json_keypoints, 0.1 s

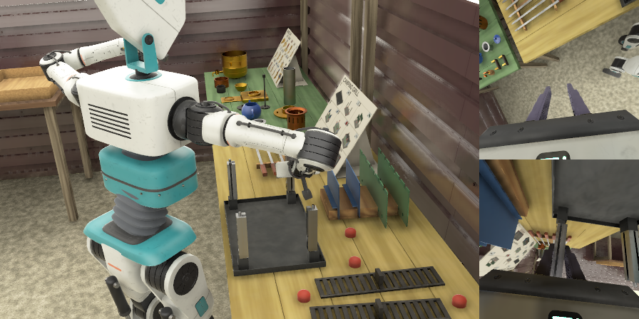R 446 -223 126, 61 61 -50, -71 71 0, 26. L 405 340 275, 25 0 -97, -84 -49 -21, 42. Base. Camera -849 -1127 920, 68 59 -43, 63 -77 -6
{"right": {"points": [373.1, -296.2, 185.9, 462.6, -239.1, 125.5, 430.3, -206.7, 125.6]}, "left": {"points": [375.4, 339.4, 391.0, 378.9, 324.5, 268.0, 430.9, 354.9, 281.2]}, "base": [0.0, 0.0, 0.000]}

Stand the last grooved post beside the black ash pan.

{"right": {"points": [373.0, -296.1, 175.8, 453.7, -230.2, 115.5, 439.2, -215.6, 115.5]}, "left": {"points": [375.3, 339.5, 391.0, 378.8, 324.6, 268.0, 430.8, 355.1, 281.3]}}
